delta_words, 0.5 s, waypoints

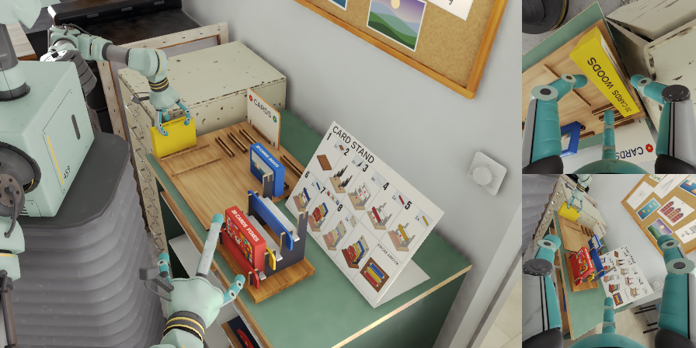R -89 651 550, 11 11 99, 96 -26 -7, 142, tips 0 -82 147, 71 41 147, -71 41 147. L -285 895 1321, 14 99 10, -55 0 83, 72, tips 0 44 147, 38 -22 146, -38 -22 147. Base. Camera 1017, 1 64 77, 100 -1 0

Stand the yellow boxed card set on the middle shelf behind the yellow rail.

R right 0 tipaway 0t500500500m500500500 L down 10 tipaway 0 close 5t500496500i496502500m504502500 B500500500
